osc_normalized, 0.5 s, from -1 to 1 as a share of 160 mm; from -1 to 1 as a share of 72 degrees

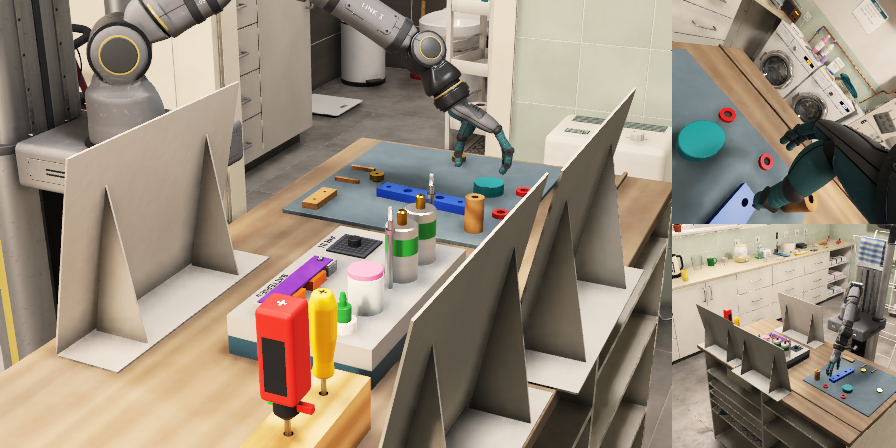R 604 267 95, 0 -1 -100, 100 5 0, 67, tips 13 -1 105, 20 79 105, 6 79 105. Base. Camera 1123 -1329 689, -41 82 -39, 90 44 -1

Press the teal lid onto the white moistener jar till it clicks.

[-0.054, 0.412, -0.203, -0.001, -0.005, 0.116, -0.68, 0.000, 0.000, 0.000, 0.000, 0.000, 0.000, 0.000, 0.000, 0.000, 0.000, 0.000, 0.000]
